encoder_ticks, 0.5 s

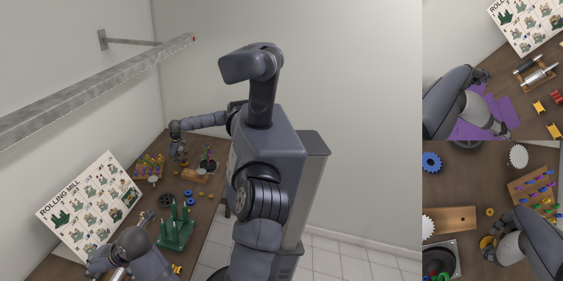R joints -9 62 -3 95 56 -78 -24, 348 -524 110, -46 -38 -80, 72 36 -59, 16, tips 15 25 124, 15 69 126, 7 44 74, -10 40 66, -21 39 60. L joints 16 42 -10 131 43 -91 19, 455 239 289, 0 0 -100, -95 30 0, 96, tips 15 12 123, 21 -106 124, 4 -106 125, -13 -107 122, -28 -104 102. Torso joints 844. Base. Camera 190 622 981, -1 -84 -55, -100 0 1
1948,2752,2016,3132,2680,1157,1772,16,15,25,124,15,69,126,7,44,74,-10,40,66,-21,39,60,2225,2523,1936,3541,2534,1007,2267,96,15,12,123,21,-106,124,4,-106,125,-13,-107,122,-28,-104,102,844,0,0,2048

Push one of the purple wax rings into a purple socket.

2194,2618,1900,3008,2514,1202,1844,16,15,25,124,15,69,126,6,43,74,-10,41,65,-21,39,60,2224,2523,1937,3540,2534,1008,2266,96,15,12,123,21,-106,124,4,-106,125,-13,-107,122,-28,-104,102,844,0,0,2048
